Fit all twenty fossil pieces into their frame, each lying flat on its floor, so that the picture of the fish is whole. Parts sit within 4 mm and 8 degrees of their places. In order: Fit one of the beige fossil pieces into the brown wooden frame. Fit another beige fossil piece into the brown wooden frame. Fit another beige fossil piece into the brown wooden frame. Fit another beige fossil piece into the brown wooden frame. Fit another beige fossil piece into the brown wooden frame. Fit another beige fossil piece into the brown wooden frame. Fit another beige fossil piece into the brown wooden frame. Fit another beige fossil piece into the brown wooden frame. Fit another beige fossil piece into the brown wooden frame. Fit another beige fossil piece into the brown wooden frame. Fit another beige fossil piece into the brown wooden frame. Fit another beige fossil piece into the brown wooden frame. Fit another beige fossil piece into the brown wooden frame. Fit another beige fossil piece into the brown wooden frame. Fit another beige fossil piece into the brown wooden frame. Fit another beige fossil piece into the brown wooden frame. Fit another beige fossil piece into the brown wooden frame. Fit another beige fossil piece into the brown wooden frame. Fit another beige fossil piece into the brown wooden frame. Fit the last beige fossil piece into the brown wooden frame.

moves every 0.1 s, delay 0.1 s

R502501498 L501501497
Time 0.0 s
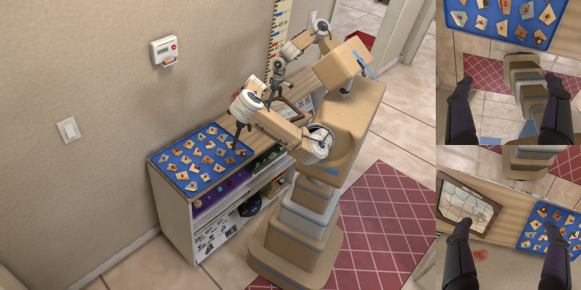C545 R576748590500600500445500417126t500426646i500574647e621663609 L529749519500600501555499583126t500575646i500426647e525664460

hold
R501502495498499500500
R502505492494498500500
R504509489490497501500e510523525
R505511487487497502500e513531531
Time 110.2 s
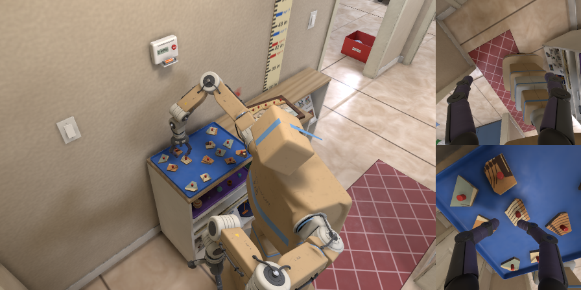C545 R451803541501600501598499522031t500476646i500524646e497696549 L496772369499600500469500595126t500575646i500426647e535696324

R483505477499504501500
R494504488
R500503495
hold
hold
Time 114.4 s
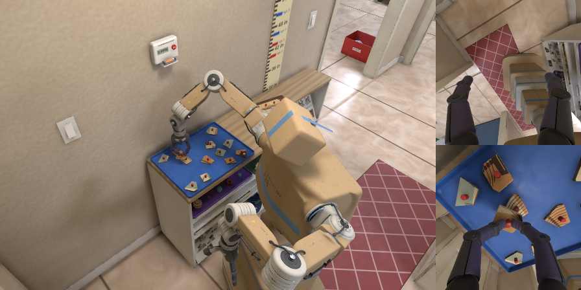C545 R456798543500600500599500516006t500488645i500511646e505694553 L511772381499600500469500595126t500575646i500426647e549696337

B436473499
B437473500
B440475500
B445477499
B452479499
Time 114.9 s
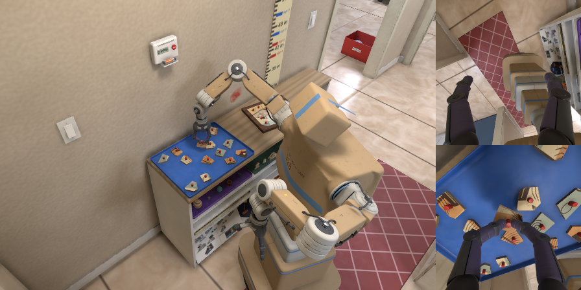C545 R482798566500600500599500516006t500488645i500511646e531694575 L537772404499600500469500595126t500575646i500426647e575696360

B461483500
R501501498 B471488500
L501501498 B483493500
hold
hold
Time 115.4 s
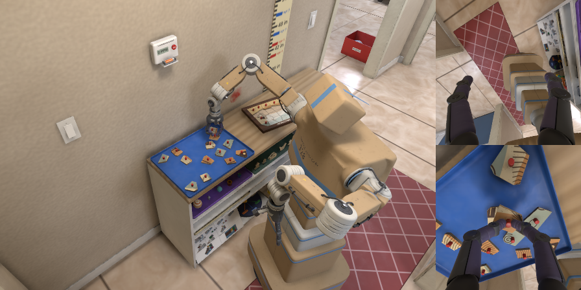C545 R498798579500600500599500516006t500488645i500511646e546694588 L552772417499600500470500595126t500575646i500426647e590696373

R503500498
hold
hold
hold
hold
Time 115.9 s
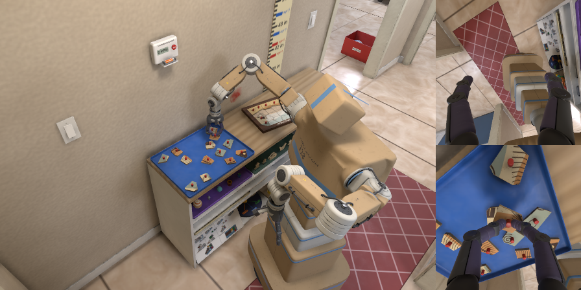C545 R498798579500600500599500516006t500488645i500511646e547694589 L552772417499600500470500595126t500575646i500426647e590696373

R506500501500502500500 L503501499
R510500504500504500500
R518501510500509500500
R525501515500514500500
R531500520500517500500
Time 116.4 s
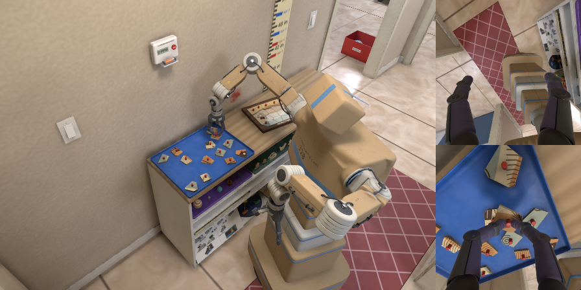C545 R500798582500600500600500510006t500488645i500511646e549694592 L552772417499600500470500595126t500575646i500426647e590696373

R535499522500519500500
R537499522500520500500
R536499522501520499500
R536499523501520499500
R536499524501520499500
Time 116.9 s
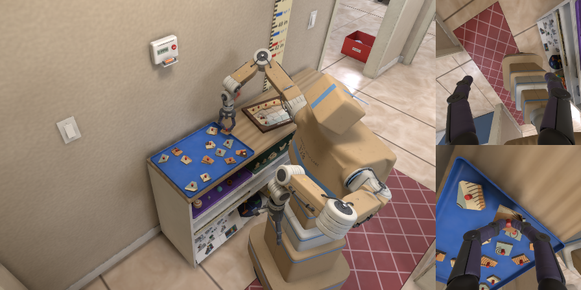C545 R514798592499600500598501481006t500488645i500511646e564698607 L552772417499600500470500595126t500575646i500426647e590696373

R536499523501520500500
R535499523501519500500
R536499524501520499500
R535500524500519499500
R534500524500520500500
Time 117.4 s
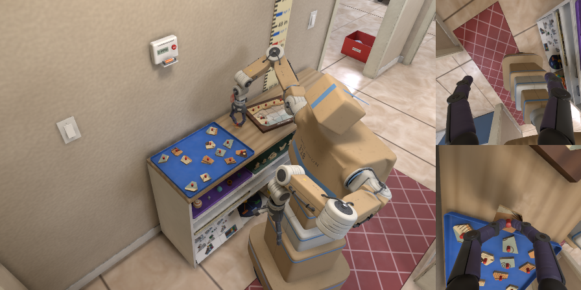C545 R533798605500600500583501444006t500488645i500511646e581696613 L552772417499600500470500595126t500575646i500426647e590696373

R534500524500519500500
R534499524501519500500
R534499523501519500500
R534500523501520500500
R534500523500520500500
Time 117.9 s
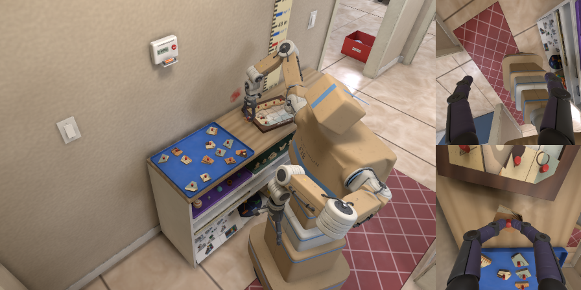C545 R549798618499600500559501419006t500488645i500511646e595689612 L552772417499600500470500595126t500575646i500426647e590696373

R533500523500519500500
R534499524500520500500
R534499524501520499500
R535500523501520499500
R534500523500519500500
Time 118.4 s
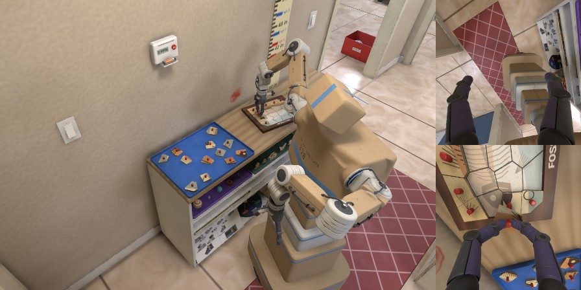C545 R566798630500600500526500403006t500488645i500511646e607686610 L552772417499600500470500595126t500575646i500426647e590696373

R534500524500519500500
R534500523500520500500
R534500522501520500500
R534499523501520500500
R534499523500519500500
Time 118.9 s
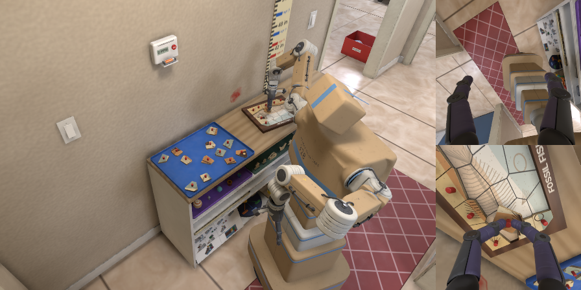C545 R583799642499600500491500400006t500488645i500511646e615687609 L552772417499600500470500595126t500575646i500426647e590696373

R533500523500519500500
R534500523501520499500
R533500523501520499500
R533500522501519500500
R531501521500518500500
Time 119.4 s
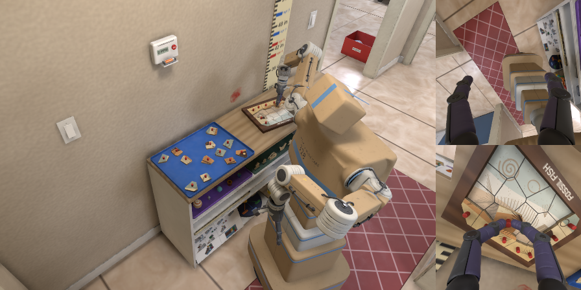C545 R599799655500600500457500410006t500488645i500511646e621691609 L552772417499600500470500595126t500575646i500426647e590696373

R529502518500516500500
R519504512500511500500
R512504506501506499500
R506504501
hold
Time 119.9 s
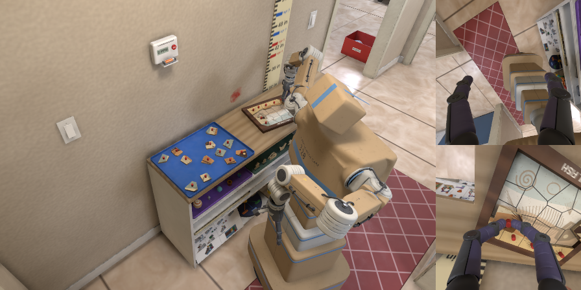C545 R611800663500600500437500423006t500488645i500511646e623696611 L552772417499600500470500595126t500575646i500426647e590696373

R502502498
hold
hold
R502500498500500501500
hold
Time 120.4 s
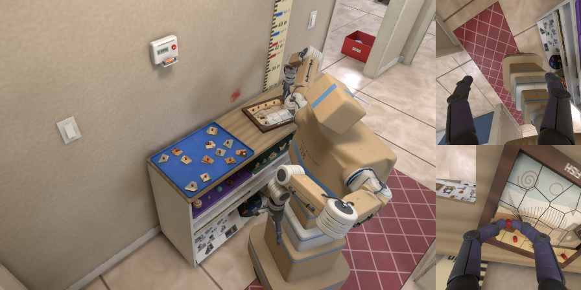C545 R611801663500600501436501423006t500488645i500511646e623697611 L552772417499600500470500595126t500575646i500426647e590696373

hold
hold
R503506497500501500500
R505512496
R504513496500501500500
R503511497
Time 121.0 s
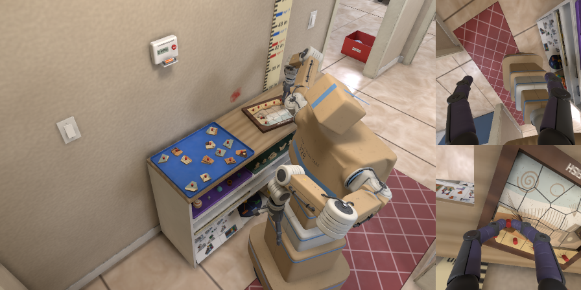C545 R612803663500600501436500423006t500488645i500511646e624698612 L552772417499600500470500595126t500575646i500426647e590696373

R502509498
R502507499
R502506500
R502504501
R502503502
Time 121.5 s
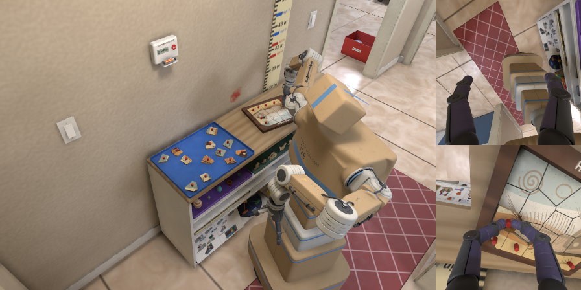C545 R612807663500600501435500424006t500488645i500511646e624701613 L552772417499600500470500595126t500575646i500426647e590696373

R502502502
R502502500
R502503498
hold
hold
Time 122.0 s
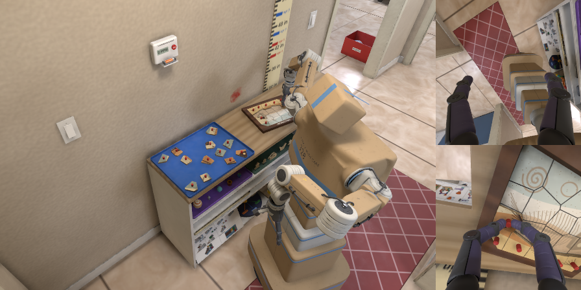C545 R612808664500600501435500424006t500488645i500511646e623703614 L552772417499600500470500595126t500575646i500426647e590696373

hold
Rt500505498i500493497
R502501498499500500500t500501500i500499500
R502500498t500498500i500502500
R502497498t500496500i500504500
R501492498t500489500i500510500
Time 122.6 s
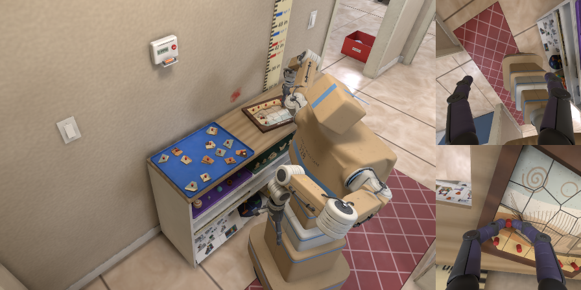C545 R612808665500600500436500424010t500486646i500513646e623703614 L552772417499600500470500595126t500575646i500426647e590696373

R501487496t500490500i500510500
R497485489
R490488481i500503500
R481494469500501500500
R475499460
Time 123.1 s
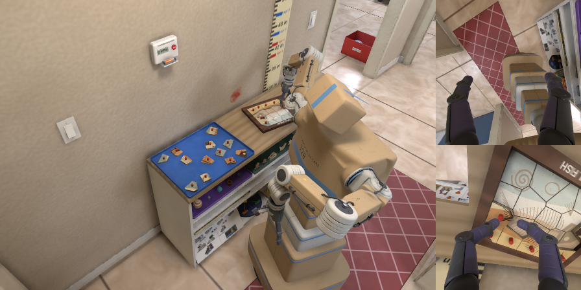C545 R608802660500600500435500424031t500476646i500523646e624697611 L552772417499600500470500595126t500575646i500426647e590696373

R471500455
R470500454
R470501454
R469501453
R470500454
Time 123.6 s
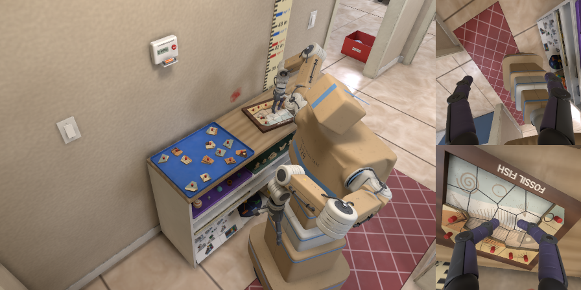C545 R592802637500600501435501424031t500476646i500523646e626691607 L552772417499600500470500595126t500575646i500426647e590696373

R469500454499501501500e475510515
R466501457e469513518
R462501460e460515520
R459501463e452518521
R457500465
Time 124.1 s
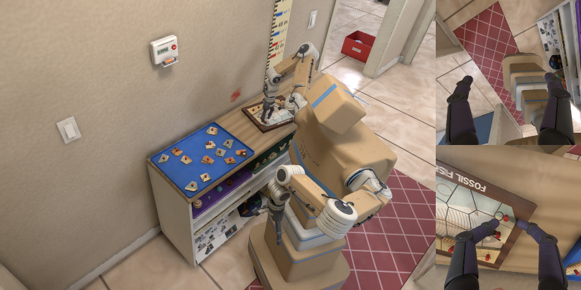C545 R573802615500600501434500425031t500476646i500523646e619692611 L552772417499600500470500595126t500575646i500426647e590696373

R456500466
R457500465500501500500
R460500461
R463500457
R468500454
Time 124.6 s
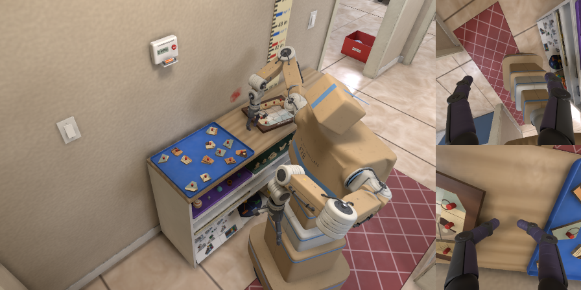C545 R550802598500600501434501425031t500476646i500523646e595701618 L552772417499600500470500595126t500575646i500426647e590696373

R473500453e446545498
R482500463e458537495
R492500475
R497499483e483518495
R498499485e486510496
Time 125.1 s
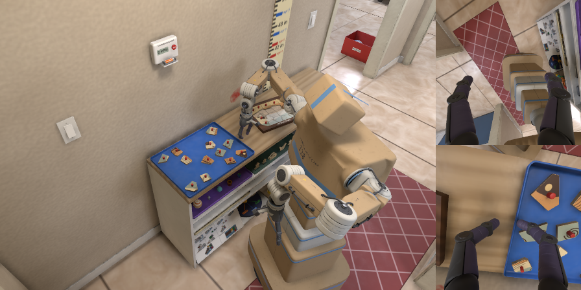C545 R540802581500600500434500425031t500476646i500523646e575718617 L552772417499600500470500595126t500575646i500426647e590696373

R498500487500501501500e488503495
R497500486e487498493
R497499485e486492492
R498499484e485488490
R497499481
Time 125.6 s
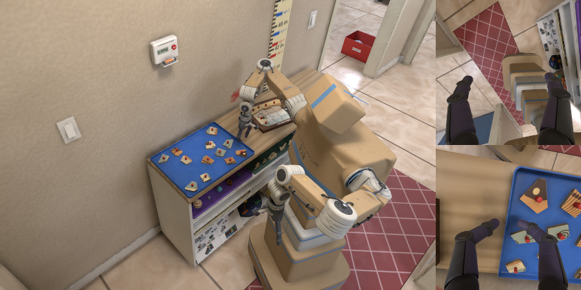C545 R538802575499600501433500426031t500476646i500523646e568716614 L552772417499600500470500595126t500575646i500426647e590696373

R495501469
R495503458
R496505460
R498505472499500500500
R500504486
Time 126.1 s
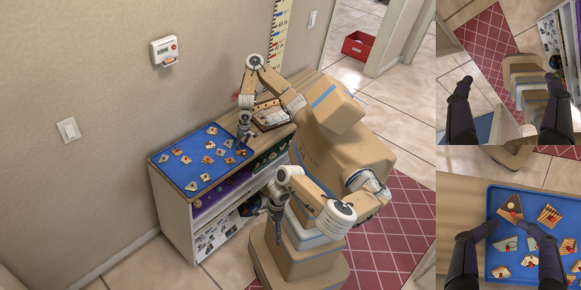C545 R535804560500600501433501426031t500476646i500523646e552701599 L552772417499600500470500595126t500575646i500426647e590696373

R502503495
R502502498
hold
R502500497
hold
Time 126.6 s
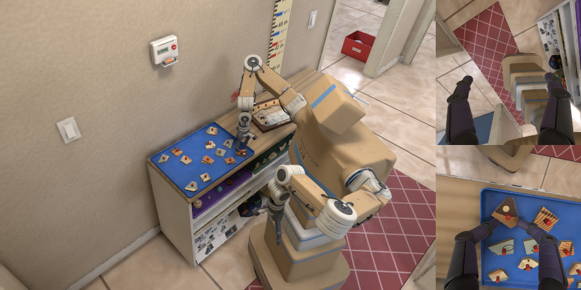C545 R534805558500600500433500426031t500476646i500523646e549700596 L552772417499600500470500595126t500575646i500426647e590696373

hold
R502501497
R503505497t500504500i500496500
R504509497
R504511497i500496500
R504511497t500504500i500496500
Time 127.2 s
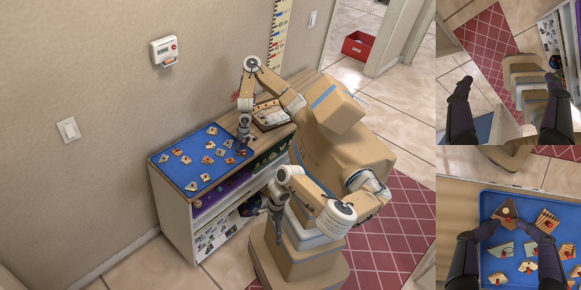C545 R535807558500600500433500426024t500479645i500520646e548701595 L552772417499600500470500595126t500575646i500426647e590696373

R502508497i500496500
R502504498t500504500i500496500
Rt500504500i500496500
Ri500496500
Rt500504500i500496500
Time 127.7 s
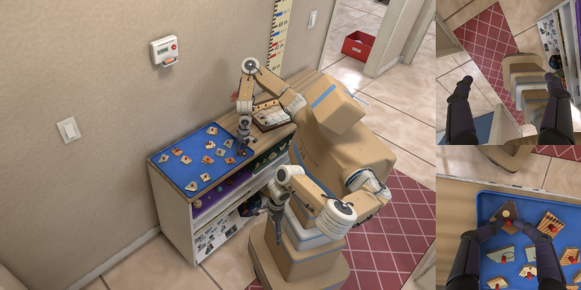C545 R535810558500600500433500426013t500485645i500515646e547703595 L552772417499600500470500595126t500575646i500426647e590696373

R502498497t500504500i500496500
R502494497t500501500i500498500
R502491497t500502499i500494498
R502490498t500506497i500488495
R503491498t500510496i500484493
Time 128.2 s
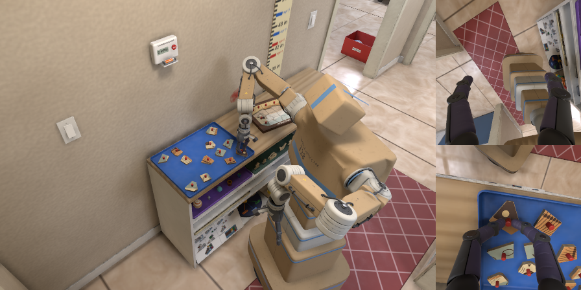C545 R535807558499600500433500426008t500487646i500512647e547702595 L552772417499600500470500595126t500575646i500426647e590696373

R502495497i500486493
Rt500510496i500485494
Rt500510496
hold
Ri500485493
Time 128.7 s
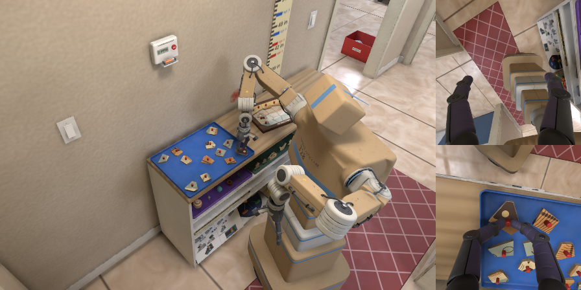C545 R535806558500600500433500426006t500488645i500511646e548701595 L552772417499600500470500595126t500575646i500426647e590696373

hold
R503500497
hold
hold
hold
R502495500
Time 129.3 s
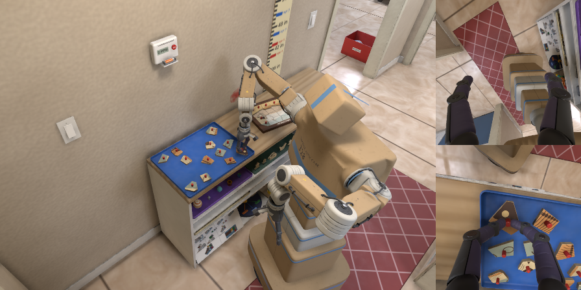C545 R535806558500600500433500426006t500488645i500511646e548701595 L552772417499600500470500595126t500575646i500426647e590696373

R502490505500499500500
R501485518500497500500
R501484529500495500500
R504489531500494499500 L503501500
R506495528501495499500e526523525
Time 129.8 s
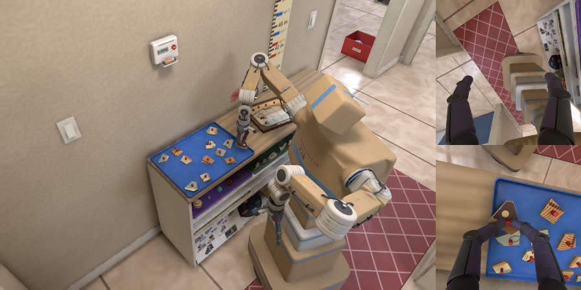C545 R535800567499600499437499423006t500488645i500511646e558702605 L552772417499600500470500595126t500575646i500426647e590696373

R507498526501495500500e524524520
R507498525501495500500e523523517
R511499523501495500500e522509512
R514499524501495500500e520487504
R514499524502496500500e518477501
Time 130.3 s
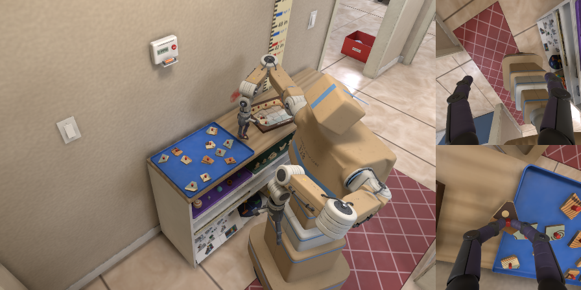C545 R538799581500600499444499417006t500488645i500511646e572711615 L552772418499600500470500595126t500575646i500426647e590696373

R515499525501496500500
R521500530500494500500
R528499538500492500500
R532499544501491500500
R532500546501490500500
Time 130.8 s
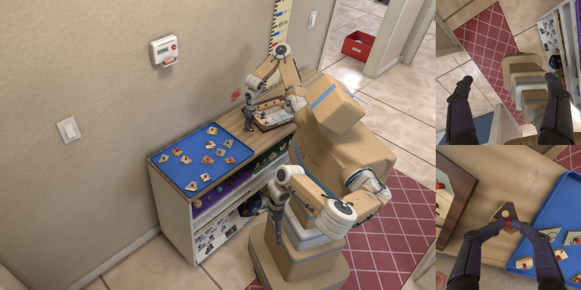C545 R548799597500600500453500412006t500488645i500511646e588695614 L552772417499600500470500595126t500575646i500426647e590696373

R528500548500490500500
R524500551500490500500
R522500552501490500500
R522500551501490500500
R521500548501491500500
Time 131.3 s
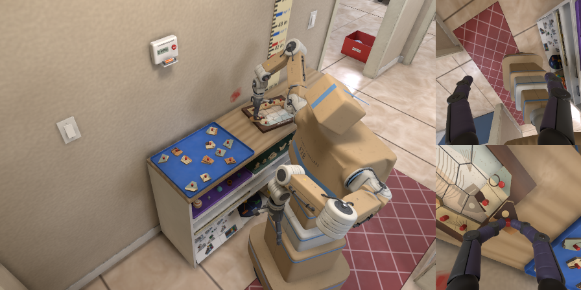C545 R560799623500600500469499405006t500488645i500511646e602687611 L552772417499600500470500595126t500575646i500426647e590696373

R518501541501492500500
R514503530501494499500
R508504516
R504503506501499500500
R503502501
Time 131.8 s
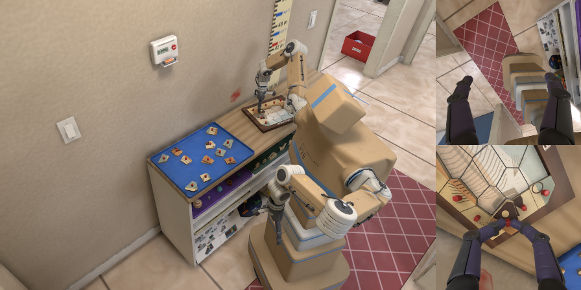C545 R567800640500600499478499402006t500488645i500511646e603688611 L552772418499600500470500595126t500575646i500426647e590696373

R502501499
hold
hold
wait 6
R502505500500499500500
R502511500
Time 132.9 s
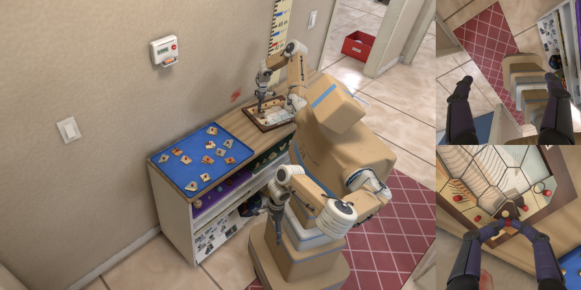C545 R567801640500600500479500402006t500488645i500511646e603688612 L552772417499600500470500595126t500575646i500426647e590696373

R502512500
R503510500
R502508499501499500500
R502507499
R501505499
